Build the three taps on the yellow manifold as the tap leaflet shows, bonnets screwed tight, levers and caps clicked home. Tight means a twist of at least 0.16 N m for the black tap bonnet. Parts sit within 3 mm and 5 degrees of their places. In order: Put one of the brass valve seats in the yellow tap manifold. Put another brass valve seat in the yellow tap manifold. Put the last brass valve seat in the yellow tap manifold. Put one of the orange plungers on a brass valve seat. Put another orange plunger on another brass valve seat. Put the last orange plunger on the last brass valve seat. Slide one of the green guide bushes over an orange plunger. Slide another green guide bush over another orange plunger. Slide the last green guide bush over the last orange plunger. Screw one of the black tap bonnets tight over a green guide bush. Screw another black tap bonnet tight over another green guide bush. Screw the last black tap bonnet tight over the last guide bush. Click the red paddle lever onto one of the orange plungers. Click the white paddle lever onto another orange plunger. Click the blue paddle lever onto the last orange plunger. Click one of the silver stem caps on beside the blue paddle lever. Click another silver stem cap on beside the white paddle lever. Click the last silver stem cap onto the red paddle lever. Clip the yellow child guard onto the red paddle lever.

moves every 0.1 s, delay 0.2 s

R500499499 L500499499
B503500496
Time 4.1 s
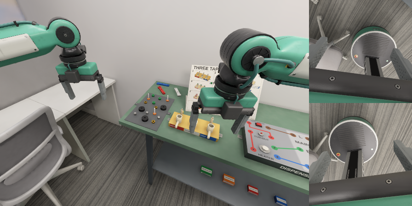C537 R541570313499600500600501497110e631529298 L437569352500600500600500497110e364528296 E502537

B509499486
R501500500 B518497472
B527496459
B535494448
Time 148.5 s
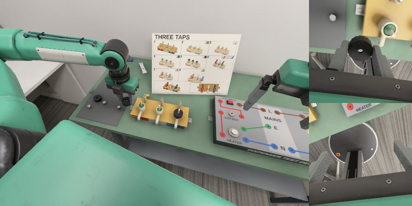C552 R571565293499600500591501458110e647524244 L474606339499600500599501485040e382541341 E525552

L545492495501456499500
L543498495500457499500
L539502495500459499500e545490518
L531506496500466500500
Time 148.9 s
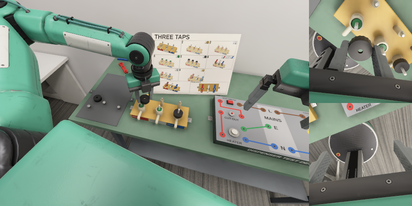C552 R571565293499600500591501458110e647524244 L493603337500600500588501548040e403535352 E525552

L523510497501475500500
L513514498501485499500
L505515499500493499500
L500509499
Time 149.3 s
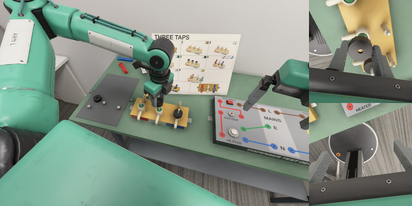C552 R571565293499600500591501458110e647524244 L504607336500600500563500577040e415534357 E525552

L499503499
hold
hold
hold
L499500500
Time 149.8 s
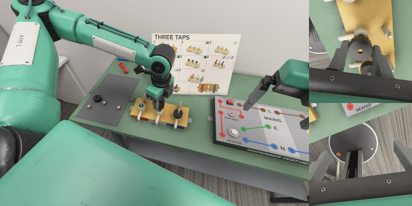C552 R571565293499600500591501458110e647524244 L504610336500600500562500579040e416535358 E525552

L499502500
L499504499
L499504499
L499505499
L499505499
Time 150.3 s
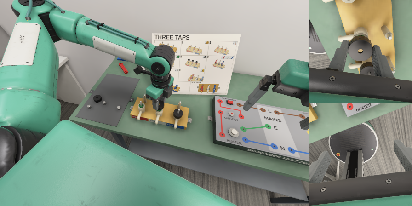C552 R571565293499600500591501458110e647524244 L504611336500600500562500579040e416536358 E525552

L500505499
L500505499
L500505499
L500505499
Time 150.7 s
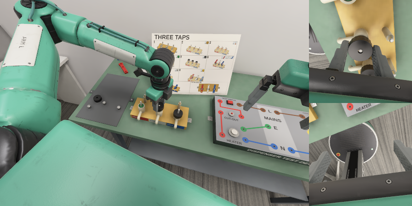C552 R571565293499600500591501458110e647524244 L504614336500600499562500579040e416538358 E525552

L500504500
L499504499
L499505499
L500505499
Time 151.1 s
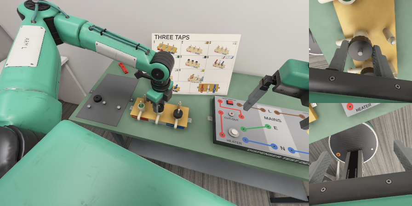C552 R571565293499600500591501458110e647524244 L504616337500600500562500579040e417539358 E525552

L500499499
hold
hold
hold
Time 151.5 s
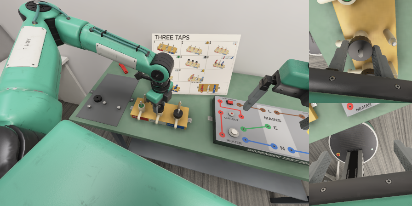C552 R571565293499600500591501458110e647524244 L504617336500600500562500579040e417539359 E525552

hold
hold
hold
hold
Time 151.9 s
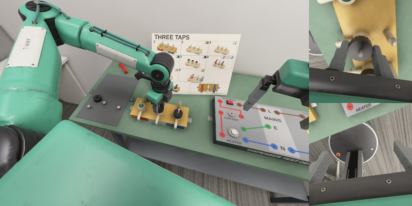C552 R571565293499600500591501458110e647524244 L504617336500600500562500579040e417539359 E525552

L500498500
hold
L499499499
L499501499
L499502499
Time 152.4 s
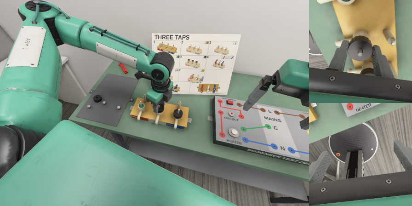C552 R571565293499600500591501458110e647524244 L504616336500600500562500579040e417539358 E525552

L500502499
L500502499
hold
hold
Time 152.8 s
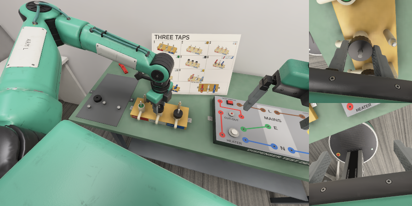C552 R571565293499600500591501458110e647524244 L504618336500600500562500579040e417540359 E525552

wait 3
L499499499
hold
hold
L499501499500503500506
L499501499500507500500
L499501499500517500500
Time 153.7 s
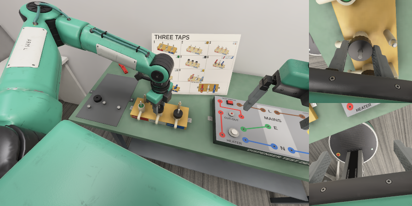C552 R571565293499600500591501458110e647524244 L504618336500600500563500578040e417540359 E525552

L499500499500528500500
L499500499500541500500e503498500
L499500499500551500500
L498500499500556500500
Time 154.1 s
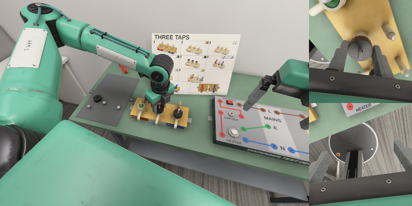C552 R571565293499600500591501458110e647524243 L504618337500600500588500547041e417540359 E525552

L498500499500558500500e501501500
L498500499500558500500
L498500499500558500500
L498500499500557500500e502499500
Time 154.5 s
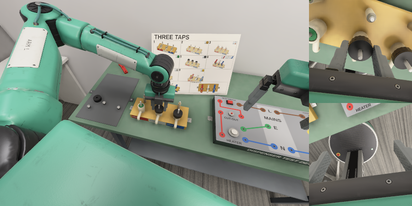C552 R571565293499600500591501458110e647524244 L504618337500600500594500465041e417540359 E525552

L498500499499557500500
L498500499499558500500
L497500499500557500500e499501500
L497500499500557500500
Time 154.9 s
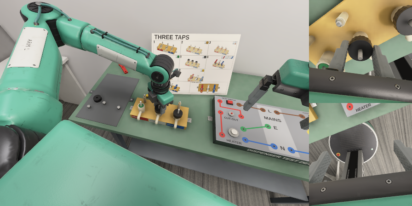C552 R571565293499600500591501458110e647524244 L504618337500600500535500406041e417541359 E525552

L497500499500558501500e502498500
L497500500500557501500
L497500500500557501500
L497500500500557500500e501500500
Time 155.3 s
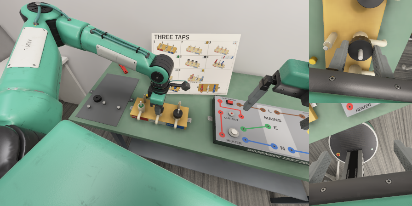C552 R571565293499600500591501458110e647524244 L504618336500600500453500412041e417540359 E525552

L497500500500557500500
L498500500500557501500
L498500500500557501500e501499501
L498500500500558500500
